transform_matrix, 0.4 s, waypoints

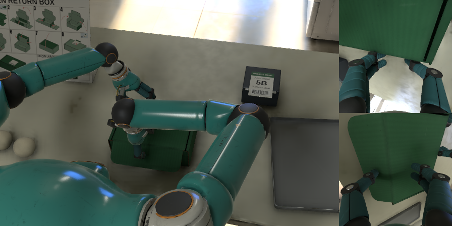R 452 -16 95, 38 0 -93, 93 4 38, 72, tips 0 -47 146, 12 42 147, -12 42 146. L 617 48 63, 11 -34 -93, 0 94 -34, 39, tips 0 29 145, 12 -28 147, -12 -27 147. Base. Camera -245 -333 1061, 63 21 -75, 25 -97 -6
right matrix: -0.034 0.925 0.378 0.452 0.999 0.036 0.002 -0.016 -0.012 0.377 -0.926 0.095; gripper: 0.072; thumb: 0.000 -0.047 0.146; index: 0.012 0.042 0.147; middle: -0.012 0.042 0.146
left matrix: -0.994 0.005 0.105 0.617 -0.032 0.940 -0.340 0.048 -0.101 -0.342 -0.934 0.063; gripper: 0.039; thumb: 0.000 0.029 0.145; index: 0.012 -0.028 0.147; middle: -0.012 -0.027 0.147
base: 0.000 0.000 0.000

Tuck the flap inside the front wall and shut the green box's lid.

right matrix: -0.029 0.941 0.338 0.439 0.999 0.032 -0.004 -0.018 -0.015 0.338 -0.941 0.108; gripper: 0.069; thumb: 0.000 -0.041 0.146; index: 0.012 0.046 0.147; middle: -0.012 0.046 0.146
left matrix: -0.995 0.011 0.102 0.616 -0.025 0.940 -0.341 0.047 -0.100 -0.342 -0.935 0.062; index: 0.012 -0.029 0.147
